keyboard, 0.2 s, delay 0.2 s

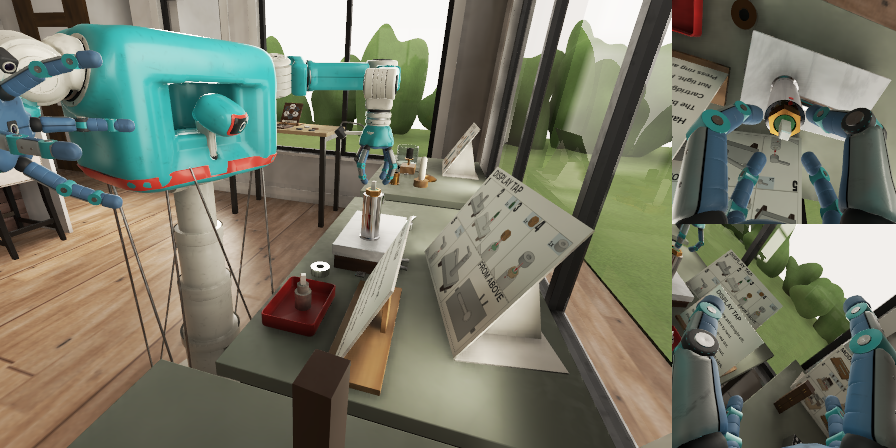R -244 58 359, 97 7 22, 22 4 -98, 126, tips 0 -73 123, 72 0 123, 0 72 123, -72 0 123. L 103 205 816, 1 100 0, -72 1 70, 56, tips 0 35 123, 34 0 123, 0 -34 123, -34 0 123. Base. Camera 439, 2 38 93, 100 -4 0

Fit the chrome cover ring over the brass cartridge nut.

L> a33 f20 s22 k9 q5 l5 z9
